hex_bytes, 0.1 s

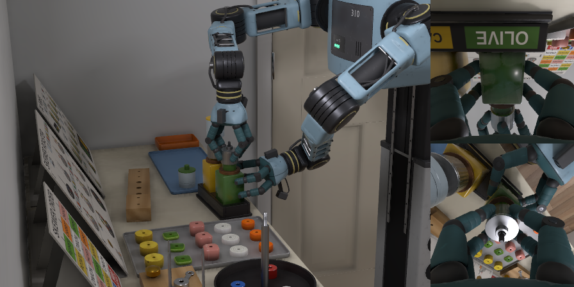R 25 548 1658, 0 100 0, 90 0 -44, 16, tips 19 -16 130, 19 16 130, -19 17 130, -19 -18 130. L 40 626 1664, -91 22 -35, 36 -1 -93, 49, tips 19 32 130, 19 -33 131, -19 -32 131, -19 33 131. Base. Camera 1521, -1 30 95, 100 2 0

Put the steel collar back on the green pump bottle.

8077F1805800800800FEE800800800800800800800800800800800800800800800800800800B1D800800800800800800800800800800800800800800800
